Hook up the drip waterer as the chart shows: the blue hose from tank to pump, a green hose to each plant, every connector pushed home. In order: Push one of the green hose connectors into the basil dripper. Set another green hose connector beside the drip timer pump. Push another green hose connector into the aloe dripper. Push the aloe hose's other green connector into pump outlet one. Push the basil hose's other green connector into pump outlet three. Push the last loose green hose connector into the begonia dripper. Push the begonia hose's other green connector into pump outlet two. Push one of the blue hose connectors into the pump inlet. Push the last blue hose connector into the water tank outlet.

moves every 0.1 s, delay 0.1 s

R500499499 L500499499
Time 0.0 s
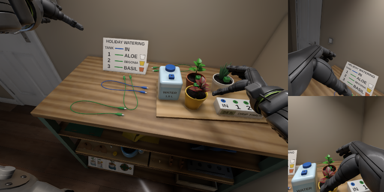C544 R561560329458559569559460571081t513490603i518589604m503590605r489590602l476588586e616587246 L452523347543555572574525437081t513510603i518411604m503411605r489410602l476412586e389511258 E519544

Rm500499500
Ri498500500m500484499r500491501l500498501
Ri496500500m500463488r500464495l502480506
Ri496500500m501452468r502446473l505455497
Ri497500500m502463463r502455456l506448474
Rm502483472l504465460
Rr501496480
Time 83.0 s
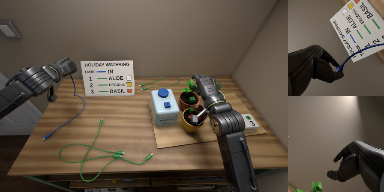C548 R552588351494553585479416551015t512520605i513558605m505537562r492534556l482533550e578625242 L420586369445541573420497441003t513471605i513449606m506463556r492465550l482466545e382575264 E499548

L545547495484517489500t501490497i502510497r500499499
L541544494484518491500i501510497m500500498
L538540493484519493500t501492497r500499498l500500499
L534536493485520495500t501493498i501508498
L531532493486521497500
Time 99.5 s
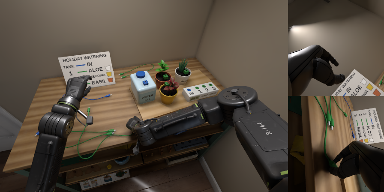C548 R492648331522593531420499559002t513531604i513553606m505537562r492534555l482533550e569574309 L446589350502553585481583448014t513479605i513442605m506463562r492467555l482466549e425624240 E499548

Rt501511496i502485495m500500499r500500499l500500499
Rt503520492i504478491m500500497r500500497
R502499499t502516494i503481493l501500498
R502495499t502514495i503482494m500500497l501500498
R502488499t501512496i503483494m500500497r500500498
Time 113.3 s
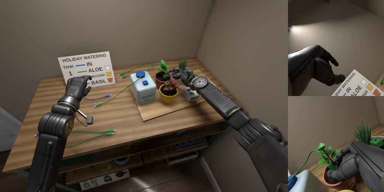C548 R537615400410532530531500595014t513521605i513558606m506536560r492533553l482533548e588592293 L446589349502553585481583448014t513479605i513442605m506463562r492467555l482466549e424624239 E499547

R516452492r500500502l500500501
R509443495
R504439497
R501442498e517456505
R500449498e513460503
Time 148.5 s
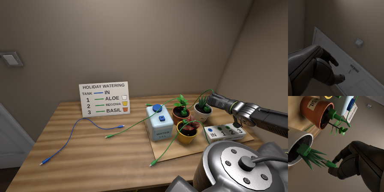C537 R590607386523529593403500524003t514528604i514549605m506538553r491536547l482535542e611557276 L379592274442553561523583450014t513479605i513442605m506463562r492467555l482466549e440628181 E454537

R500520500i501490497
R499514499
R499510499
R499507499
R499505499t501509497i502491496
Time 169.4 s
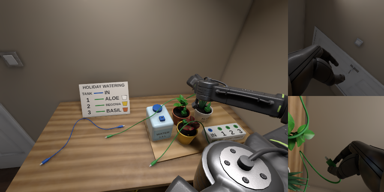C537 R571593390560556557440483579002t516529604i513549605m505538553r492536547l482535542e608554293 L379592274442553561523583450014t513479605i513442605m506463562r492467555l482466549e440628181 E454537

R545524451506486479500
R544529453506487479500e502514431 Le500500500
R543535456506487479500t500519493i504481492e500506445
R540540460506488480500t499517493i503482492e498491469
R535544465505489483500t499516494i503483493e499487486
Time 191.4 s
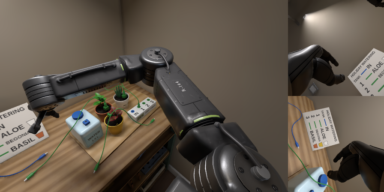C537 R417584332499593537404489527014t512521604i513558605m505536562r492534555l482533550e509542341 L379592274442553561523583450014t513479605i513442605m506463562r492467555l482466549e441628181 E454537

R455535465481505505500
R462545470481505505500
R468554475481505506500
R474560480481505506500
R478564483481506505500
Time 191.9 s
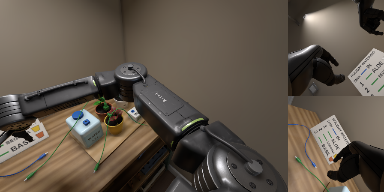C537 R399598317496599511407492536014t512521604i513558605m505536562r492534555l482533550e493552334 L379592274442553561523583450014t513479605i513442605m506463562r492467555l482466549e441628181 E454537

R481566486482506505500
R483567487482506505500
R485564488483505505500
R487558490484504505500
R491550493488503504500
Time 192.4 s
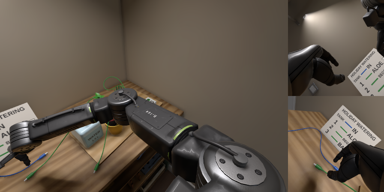C537 R390624310490599486411498545014t512521604i513558605m505536562r492534555l482533550e487571328 L379592274442553561523583450014t513479605i513442605m506463562r492467555l482466549e441628180 E454537

R495541496492503503500
R498527498496502502500
hold
R501505501
hold
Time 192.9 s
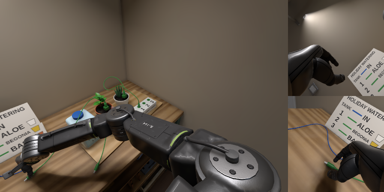C537 R386639307487596475412500548014t512521604i513558605m505536562r492534555l482533550e486581323 L379592274442553561523583450014t513479605i513442605m506463562r492467555l482466549e441628180 E454537

hold
hold
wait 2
R502499501
hold
hold
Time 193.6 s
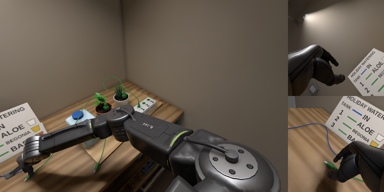C537 R387640308486596475413500548014t512521604i513558605m505536562r492534555l482533550e486582323 L379592274442553561523583450014t513479605i513442605m506463562r492467555l482466549e441628181 E454537

R502499500
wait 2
R496504503
R491508506
R486512509
R485513509
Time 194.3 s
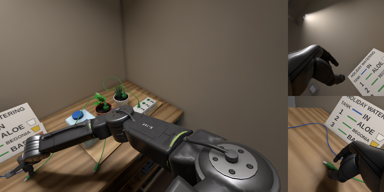C537 R385641309486596475412500548014t512521604i513558605m505536562r492534555l482533550e485582321 L379592274442553561523583450014t513479605i513442605m506463562r492467555l482466549e441628181 E454537

R489516507
R495518504500500501500e490506485
R500519501
R501517500
R502513500
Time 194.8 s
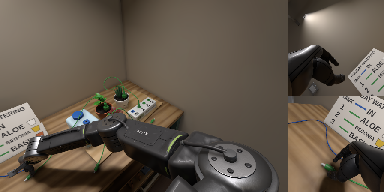C537 R381648311486596474412500548014t512521604i513558605m505536562r492534555l482533550e480584315 L379592274442553561523583450014t513479605i513442605m506463562r492467555l482466549e441628181 E454537

R502510500
R501506500
hold
hold
Rt500503500i499497500
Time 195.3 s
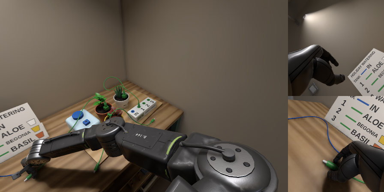C537 R381652312486596474412500548015t512520604i513558605m505536562r492534555l482533550e479586313 L379592274442553561523583450014t513479605i513442605m506463562r492467555l482466549e441628181 E454537

Rt500505500i500495500
Ri500495500
Rt500506500i500494500
Rt500506500i501494500
Rt500506500
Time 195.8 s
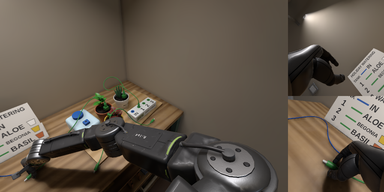C537 R381652312486596474412500548010t513522605i513553606m505536562r492534555l482533550e479586313 L379592274442553561523583450014t513479605i513442605m506463562r492467555l482466549e441628181 E454537

Rt500507500
Rt500509498i501493498
Rt501517495i502486495m500500498r500500498l500500498
Rt501518494i502485494m500500497
Rt501513496i502489496r500500497
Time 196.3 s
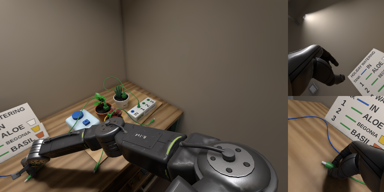C537 R381651312486596474412500548004t513525605i514548605m505536562r492534555l482533550e479586313 L379592274442553561523583450014t513479605i513442605m506463562r492467555l482466549e441628181 E454537

R502498500t500511497i502491497m500500497l500500498
R502493500t500509497i501492497m500500497r500500498
R502486500i501493497r500500498l500500498
R502479499t500505498i500496498m500500497r500500498l500500498
R502472499i501496499r499501499
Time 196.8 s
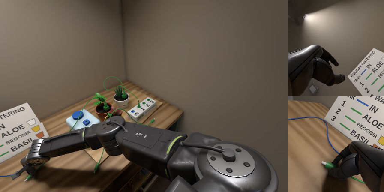C537 R381650312486596474412500548004t513526605i513548605m505537557r492534551l482533547e480586314 L379592274442553561523583450014t513479605i513442605m506463562r492467555l482466549e441628180 E454537

R502468499t501507498i501494498m500500499l500501499
R501475499t501510498i501490497r500501499
R501485500t501511497i501489496m500501499r500501498l500501499
Ri502489496m500501498l500501498
Rt501510497i502490496r500501498
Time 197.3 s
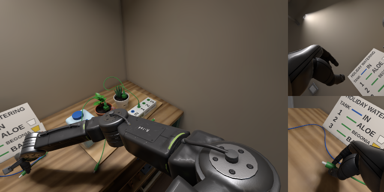C537 R381641312486596475412500548004t512526605i513548605m505537555r492535549l482534545e481581318 L379592274442553561523583450014t513479605i513442605m506463562r492467555l482466549e441628180 E454537

Rt501509498i501491497
Rt501508498
R503494501
R505484504i501492498
R507471508502499499500t501508498i501493498l500500501e506482514
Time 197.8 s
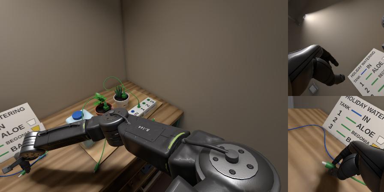C537 R381640312486596474412500548004t512526605i513548605m505538554r492536548l482535543e482581318 L379592274442553561523583450014t513479605i513442605m506463562r492467555l482466549e441628180 E454537

R510460512505498499500t501507498m500500501r500500501e507473519
R512451515509497498500e509469520
R515445518511497497500l501499501e510466520
R519442521512496497500m500500501e513466521
R522442524513496497500t501508498e516465521
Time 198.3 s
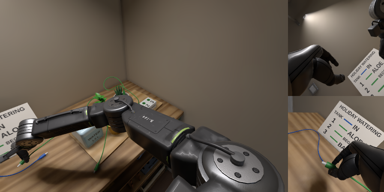C537 R384625317488598482411498546005t513526605i513548606m505538554r492536549l482535544e485572325 L379592274442553562523583450014t513479605i513442605m506463562r492467555l482466549e441628180 E454537

R526444527513496497500i501492497e520466521
R529447530513496497500t501509498i501491497m500500499l500501499e525466521
R532450532513496497500r500500499
R535453533514496496500t502510497i502490496m500500498
R536455534514496496500l500500499
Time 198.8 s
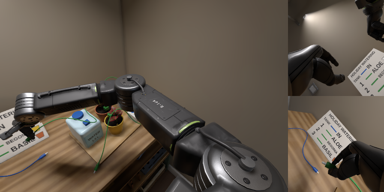C537 R394603328492600499409493541004t513526605i513548606m505538554r492536549l482535544e494558334 L379592274442553562523583450014t513479605i513442605m506463562r492467555l482466549e441628180 E454537

R537456535514496496500t501509498i501491497
R537456535513496497500t500511497
R537456535513496497500t501514496i502487495
R538458536513496497500t501513496i502487495r499501499e533476510
R540461537514496496500t501511497i502489496
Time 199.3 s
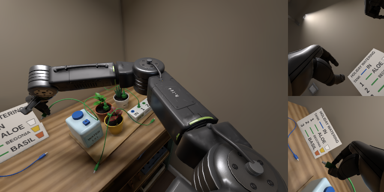C537 R408586343495598517406489534004t513526605i513548606m506538553r492536548l482535543e507548341 L379592274442553562523583450014t513479605i513442605m506463562r492467555l482466549e441628180 E454537

R542466539514496496500t501510497i502490496
R544472540513496496500t501509498i502491497
R546478541513496497500
R547484542513496497500t501508498i501492497
R548488542514496497500t500507498i500493497m500500501r500499501l500500501e545499504
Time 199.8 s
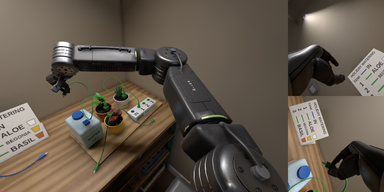C537 R425573359498594535404488526004t513526605i514547606m505538553r491536547l482535543e523542345 L379592274442553562523583450014t513479605i513442605m506463562r492467555l482466549e441628180 E454537

R549492542514496496500t500505498i500495498m500500502r500499502l501499502
R549494542514496496500m500499503
R549495542513496497500r500499502l501499502
R547495540512497497500t501509498i501492497l500500501
R543496537511497497500t501511497i502490496m500501499r500500499l500501500
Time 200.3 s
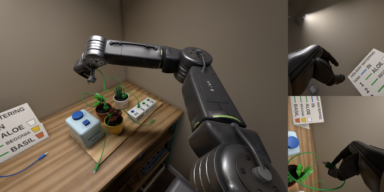C537 R444569377499585552402488518005t513525604i513547605m506537556r491535549l482534545e541543346 L379592274442553562523583450014t513479605i513442605m506463562r492467555l482466549e441628180 E454537

R534496528509498498500t501512497i502489496l500501499
R521497517m500500498l500501498
Rm500500498r500501498
R503499501502500499500
hold
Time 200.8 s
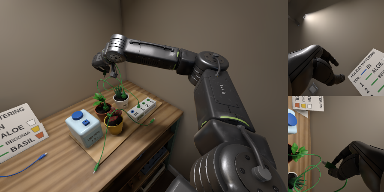C537 R456568388499579561402488514004t513526605i514547605m506537554r491535548l482535544e551546344 L379592274442553561523583450014t513479605i513442605m506463562r492467555l482466549e441628180 E454537

Rt501510498i501491497
hold
hold
Rt501509498i501492497
R499499498t501507498i501493498r500500501
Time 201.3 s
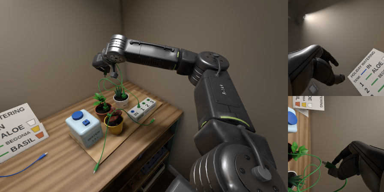C537 R456568389500578562402489514004t513526605i513547605m506537553r491536547l482535543e552546344 L379592274442553561523583450014t513479605i513442605m506463562r492467555l482466549e441628180 E454537

R499499497t501506498i501495498m500500501l501499501
R499499497m500500502r500499502l501499502
Rm500500503r500499502
hold
Rt500509498i501492497
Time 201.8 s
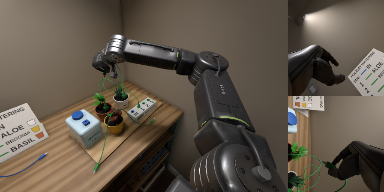C537 R456568388500578562402489514005t513525605i514548605m506537555r491535549l482534545e551546344 L379592274442553561523583450014t513479605i513442605m506463562r492467555l482466549e441628180 E454537

Rt501510498i502490497m500500499r500501499l500501499
Rm500500498r500501498
Rt501510497l500501498
Rt501509497m500500498
Rt501508498i500493497m500500499
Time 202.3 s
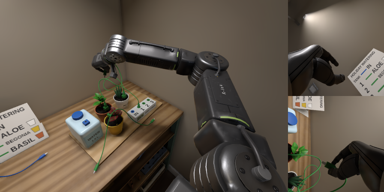C537 R456568388500578562402489514004t513526605i515547606m506537554r492536548l482535544e551546344 L379592274442553561523583450014t513479605i513442605m506463562r492467555l482466549e441628180 E454537

Rt501506499i500494498m500500501l500500501
Rr500499501l500499501
Ri501495498l500499502
Rm500500501r500499502
Ri500495498m500500502l501500501
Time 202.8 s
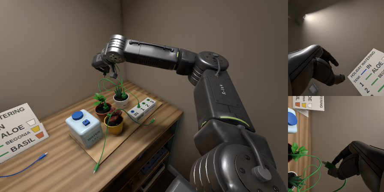C537 R456568388500578562402489514005t513525605i514547605m506537555r492535549l482534545e551546344 L379592274442553561523583450014t513479605i513442605m506463562r492467555l482466549e441628180 E454537

Rl501500501
Rr500500501
hold
hold
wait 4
R509500504
